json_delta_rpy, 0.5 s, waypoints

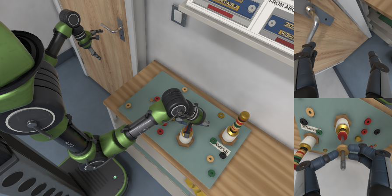R 483 -407 999, 26 11 -96, -43 90 -1, 20, tips 0 -18 128, 12 19 131, -12 18 131. L 529 258 998, 64 10 -76, -61 -53 -59, 126, tips 0 75 145, 12 -74 147, -12 -74 147. Base. Camera 80 -552 1775, 39 39 -83, 68 -73 -2

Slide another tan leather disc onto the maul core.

{"right": {"position": {"x": -0.6, "y": 0.1, "z": -47.0}, "rotation": {"roll": 7.5, "pitch": -9.4, "yaw": 0.2}, "grip": 0.04, "thumb": {"thumb_x": 0.0, "thumb_y": 9.8, "thumb_z": -5.7}, "index": {"index_x": 0.0, "index_y": -7.2, "index_z": -3.4}, "middle": {"middle_x": 0.0, "middle_y": -8.4, "middle_z": -4.7}}, "left": {"position": {"x": 0.4, "y": 0.3, "z": -0.2}}, "base": {"forward": 0.1, "left": 0.1, "turn_left": 0.0}}
